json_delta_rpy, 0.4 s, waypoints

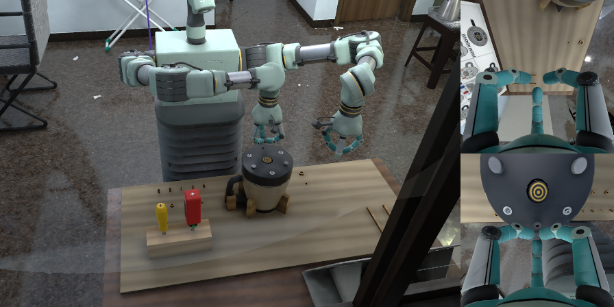R 328 187 231, 0 0 -100, -49 -87 0, 10, tips 0 -14 132, 10 6 132, -11 6 132. L 463 380 275, 0 0 -100, -86 -52 0, 22, tips 0 19 132, 16 -10 132, -16 -9 132. Base. Camera 1312 -103 1046, -75 14 -65, 16 99 3

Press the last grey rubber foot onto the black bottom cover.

{"right": {"position": {"x": 0.9, "y": -1.4, "z": -10.8}, "grip": 0.00, "thumb": {"thumb_x": 0.0, "thumb_y": 4.6, "thumb_z": -3.0}, "index": {"index_x": -8.2, "index_y": -4.5, "index_z": -5.8}, "middle": {"middle_x": 7.8, "middle_y": -3.2, "middle_z": -5.0}}, "left": {"position": {"x": 0.1, "y": -0.1, "z": 0.1}, "thumb": {"thumb_x": 0.0, "thumb_y": -0.6, "thumb_z": 0.1}, "index": {"index_x": -0.7, "index_y": 0.2, "index_z": 0.0}, "middle": {"middle_x": 0.0, "middle_y": -0.1, "middle_z": -0.1}}}
